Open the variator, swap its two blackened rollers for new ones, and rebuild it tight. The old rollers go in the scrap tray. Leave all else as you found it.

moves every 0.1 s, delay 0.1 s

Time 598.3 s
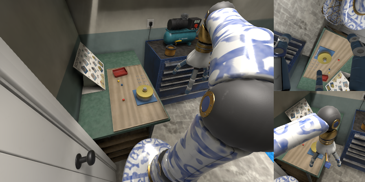C546 R558582346500600500401500485142t500418647i571541647m429541647e533532269 E492547

hold
E492502
E471506
E441513
E408520
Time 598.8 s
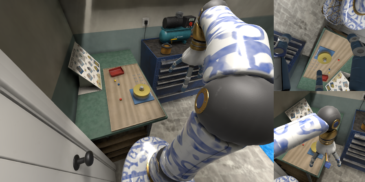C547 R550581350500600500402500478142t500418647i571541647m429541647e530532272 E488547

E380526
E360531
E349533
E350533
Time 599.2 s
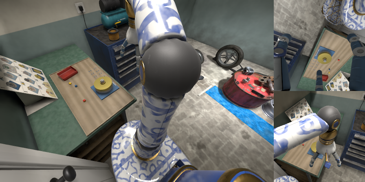C554 R484579362499600500426500433142t500418647i571541647m429541647e505530284 E458554

E361530
E383526
E413519
E447512
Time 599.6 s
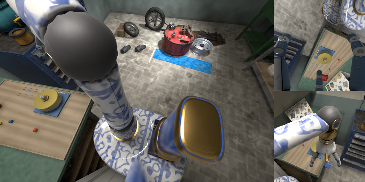C561 R413577335499600500476500403142t500418647i571541647m429541647e474528282 E425561

hold
hold
hold
hold
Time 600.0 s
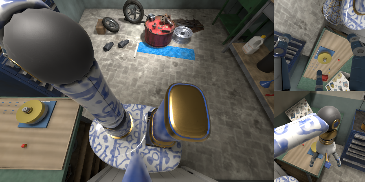C563 R400576323500600500489500401142t500418647i571541647m429541647e468527279 E417563

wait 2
E501499
E513497
E537492
E569485
E601478
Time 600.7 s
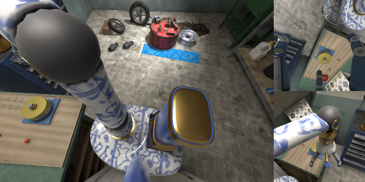C562 R409577331499600500481500402142t500418647i571541647m429541647e472527281 E422562

E627472
E644469
E651467
E648468
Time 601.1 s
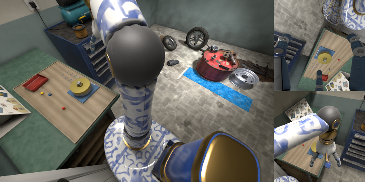C555 R472579361499600500432500426142t500418647i571541647m429541647e500529285 E453555

E634471
E609476
E577483
E544490
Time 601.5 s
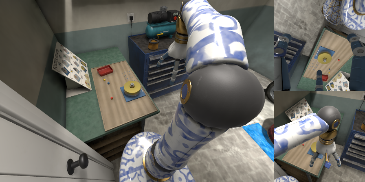C548 R545581352500600500403500474142t500418647i571541647m429541647e528532273 E486548

hold
hold
hold
hold
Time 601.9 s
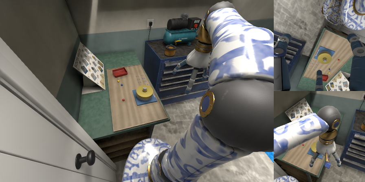C546 R558582346500600500401500485142t500418647i571541647m429541647e533532269 E492547

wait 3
B499498503
B498494508
B497491513
B497487517
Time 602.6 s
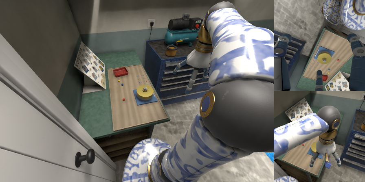C546 R558582346500600500401500485142t500418647i571541647m429541647e532532269 E492547

B496484521
B494480527
B493477531
B493474535
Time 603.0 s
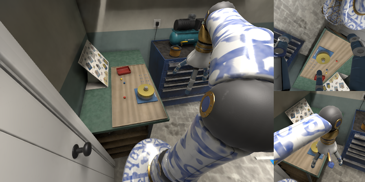C546 R558582346500600500401500485142t500418647i571541647m429541647e532532269 E492547

B493471539
B492468543
B491466547
B490462551
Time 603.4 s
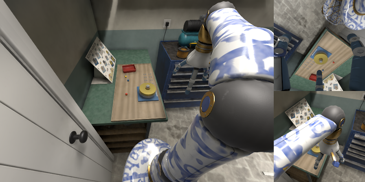C546 R558582346500600500401500485142t500418647i571541647m429541647e531532269 E492547

B489460554
B489458556
B489456559
B489455561
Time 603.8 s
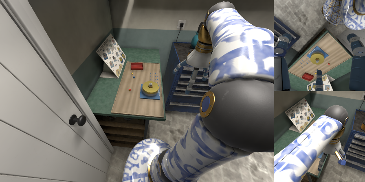C546 R558582346500600500401500485142t500418647i571541647m429541647e531532270 E492547

B488452564
B488451565
B488451566
B488450567
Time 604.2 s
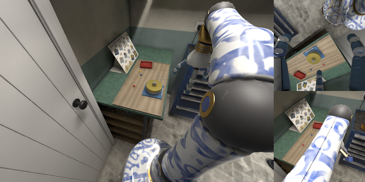C546 R558582346500600500401500485142t500418647i571541647m429541647e531532270 E492547

B488448569
B488448569
B487448570
B487449569
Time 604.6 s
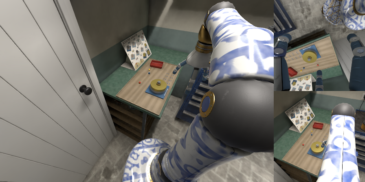C546 R558582346500600500401500485142t500418647i571541647m429541647e531532270 E492547

B488449568
B488450567
B488450567
B488451565
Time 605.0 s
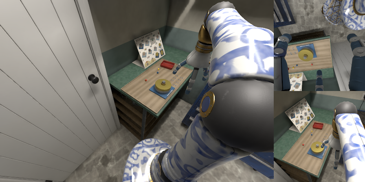C546 R558582346500600500401500485142t500418647i571541647m429541647e531532270 E492547

B489454562
B489455560
B489457558
B490460555
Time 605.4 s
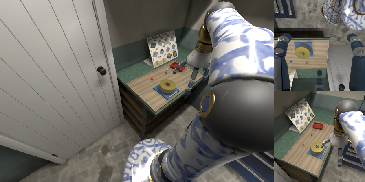C546 R558582346500600500401500485142t500418647i571541647m429541647e531532270 E492547

B490462552
B490463549
B491466545
B492470540
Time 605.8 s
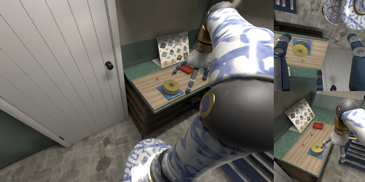C546 R558582346500600500401500485142t500418647i571541647m429541647e531532270 E492547

B493473537
B494476533
B494479528
B495482524
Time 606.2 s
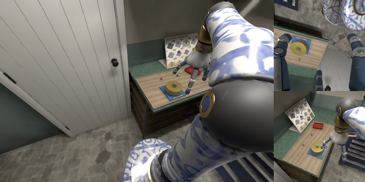C546 R558582346500600500401500485142t500418647i571541647m429541647e532532269 E492547

B496485520
B497490514
B498493509
B499496505
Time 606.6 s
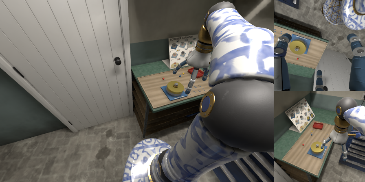C546 R558582346500600500401500485142t500418647i571541647m429541647e532532269 E492547

B500496502
B503490501
B507479502
B510469504
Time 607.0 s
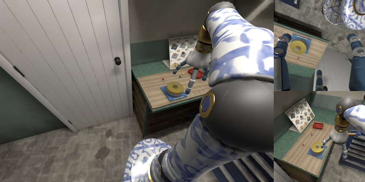C546 R558581346500600501401500485142t500418647i571541647m429541647e532532269 E492547

B513460506
B516452507
B518446507
B519441508
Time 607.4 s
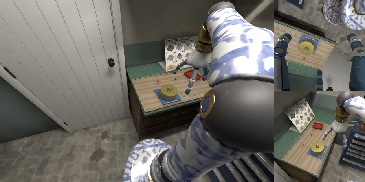C546 R558582346500600500401500485142t500418647i571541647m429541647e530532268 E492547

B520438509
B521438508
B521438508
B519441508
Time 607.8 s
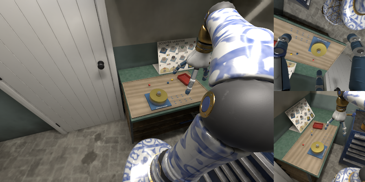C546 R558582346500600500401500485142t500418647i571541647m429541647e530532267 E492547

B517447507
B515453507
B513461506
B510470504
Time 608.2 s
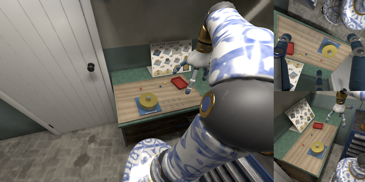C546 R558582346499600500401500485142t500418647i571541647m429541647e531532268 E492547

B506480503
B503490501
hold
hold
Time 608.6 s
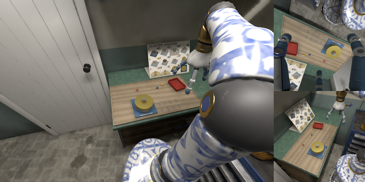C546 R558582346499600500401500485142t500418647i571541647m429541647e533532269 E492547

hold
hold
hold
R494504502500514500500t500502500i499499500m501499500
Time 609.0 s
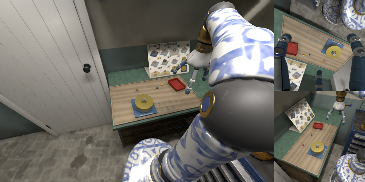C546 R558582346500600500401500485142t500418647i571541647m429541647e533532269 E492547

R488509503500528500500t500507500i494497500m506497500
R483513505500538500500t500512500i490494500m510494500
R481514506500545500500t500511500i490495500m510495500
R480515506500547500500t500508500i491495500m509495500
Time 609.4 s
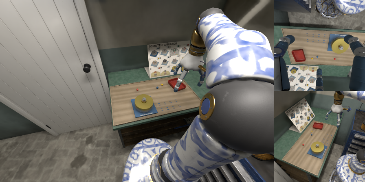C546 R552586347500600500405500530128t500428647i563536647m437536647e533532269 E492547

R479515505500548500500t500506500i491495500m509495500
R479515505501548500500t500505500i491495500m509494500
R480515506501548500500t500505500i491495500m509495500
R480515506500548501500t500506500i491495500m509495500
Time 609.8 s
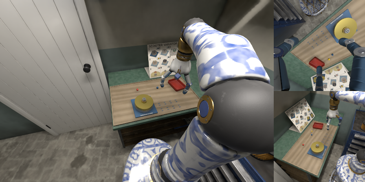C546 R543593350500600500449500586106t500436647i552530647m448530647e532532269 E492547

R480515506500548501500t500508500i491494500m509495500
R480516506501548500500t500508500i491494500m509494500
R480515506501548500500t500508500i490494500m510494500
R480515506501548500500t500508500i490494500m510494500
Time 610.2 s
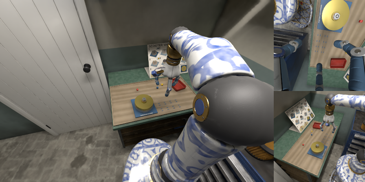C546 R534600352500600500520500598084t500445647i541523647m459524647e531532271 E492547

R480515506501548500500t500508500i489494500m511494500
R479515505500548501500t500509500i489494500m511494500
R480515505500548501500t500512499i488494499m511494499
R480516506501549500500t500512499i495497499m505497499
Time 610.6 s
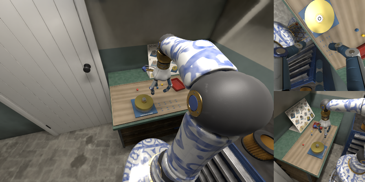C546 R525607355500600500580500559057t500456647i529516647m471517647e529533274 E492547

R480515506501548500500t500512500i495497500m505497500
R479515506501548500500t500512500i497498500
R480515506501548500500t500503499i494497498m506497498
R481515505501547500500t500517493i476486487m524486487
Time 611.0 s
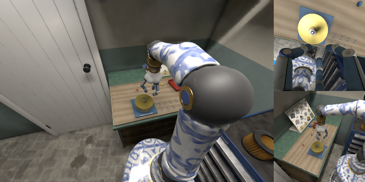C546 R516614358501600500599499490038t500471647i522513647m477513647e527533278 E492547

R481514505501546500500t500503500i500500501m501500500
R483513505501540501500t500512496i489493494m512493494
R487510504501530501500t500495504i512507506m488507506
R493505502500517500500
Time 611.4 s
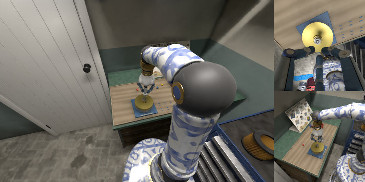C546 R508620360500600500574500433013t500481643i511506642m489506642e525534283 E492547

Rt500494503
hold
hold
hold
hold
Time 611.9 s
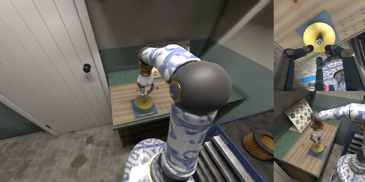C546 R507621360500600500567500426033t500475646i521512647m479512647e524535284 E492547

R500505500500512500500
R501511501500523500500
R501512501500521500500
R500511501501515500500
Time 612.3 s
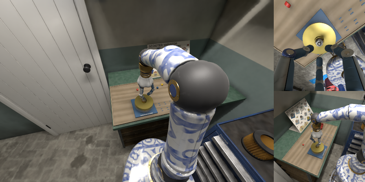C546 R507624360500600500550500414033t500475646i521512647m479513647e524535285 E492547

R500510501501513500500
R500510501500512500500
R500510500500512500500e486502502
R501513500500508500500e482502502
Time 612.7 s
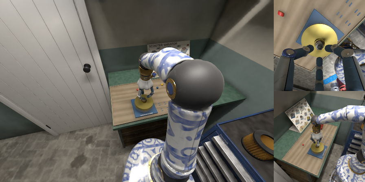C546 R507629361500600500532500405033t500475646i521512647m479513647e523535286 E492547

R500517500
R501516500
R500512500t500501500i498499500m501499500
R500506500t500505500i495497500m504497500
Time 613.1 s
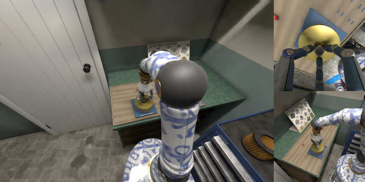C546 R507635361500600500528500404033t500475646i521512647m479513647e518536288 E492547

R500502500
Rt500505500i495497500m505497500
Rt500505500i495497500m505497500
Rt500505500i495497500m505497500
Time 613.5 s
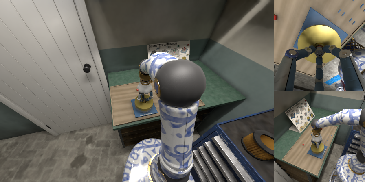C546 R507636361500600500528500404022t500481646i516510647m483509647e517537289 E492547

Rt500505500i499500499m505497500
Rt500507497i489494494m510495495
Rt500516491i477487485m521488486
Rt500518489i474485483m524486483
Ri476486484m523487484
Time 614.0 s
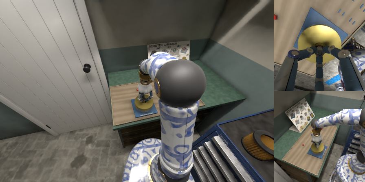C546 R507636361500600500528500404016t500484646i514509647m486508647e517537289 E492547

Ri476486484m522488485
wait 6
R500499500500477500500
R500499500500454500500
R500499500500447501500
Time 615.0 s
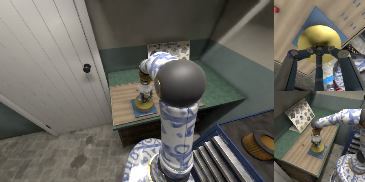C546 R507636361501600500550500413016t500484646i514509647m486507646e518537289 E492547

R500499500500446501500t500519489i475483482m526487482
R500499500500446500500t500522487i472482479m529485479
R500499500500445500500t500524485i470480475m531484475
R500499501500445500500
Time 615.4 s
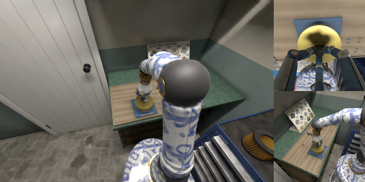C546 R508636361500600500597500478015t500485646i514509646m486507646e520536289 E492547

R500499501500446500500m531484476
R500498500499446500500i470481476
R500498501499446500500
R500499501499446501500
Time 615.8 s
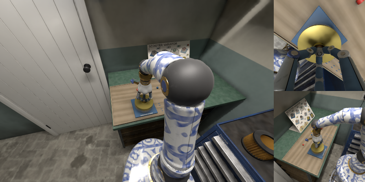C546 R508636361501600500582499557015t500485646i513508646m486507646e521536289 E492547

R500498500500445501500
R500498500500445500500
R500499501499445500500
R500499501499445500500
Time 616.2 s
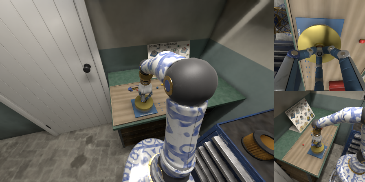C546 R508636361500600500514500599015t500484646i513508646m486507646e523536289 E492547

R500498500500445500500
R499498500500446500500
R499499500499446500500
R500499500499446500500
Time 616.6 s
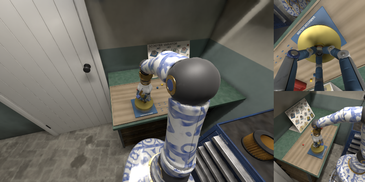C546 R508636361500600500436500577015t500484646i513508646m486507646e524536290 E492547

R500499500500445500500
R500499500500446500500
R500499500500446499500i471480477m531485476
R500499500500446499500
